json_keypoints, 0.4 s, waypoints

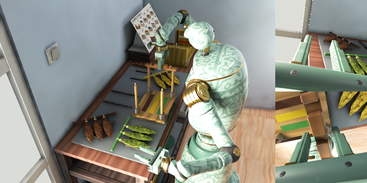R 382 -116 256, 0 0 -100, 0 -100 0, 42. L 271 541 207, 99 -15 0, -15 -99 0, 36. Base. Camera -56 1263 1156, 32 -73 -60, -93 -37 -5
{"right": {"points": [381.2, -117.0, 376.3, 381.6, -85.5, 256.4, 381.6, -147.5, 256.2]}, "left": {"points": [152.4, 559.7, 207.1, 266.7, 513.5, 207.2, 275.3, 569.3, 207.3]}, "base": [0.0, 0.0, 0.000]}

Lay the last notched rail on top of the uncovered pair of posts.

{"right": {"points": [387.0, -141.2, 416.6, 398.0, -109.3, 297.4, 395.5, -171.2, 296.7]}, "left": {"points": [152.5, 559.7, 207.0, 266.8, 513.6, 207.0, 275.4, 569.3, 207.2]}}
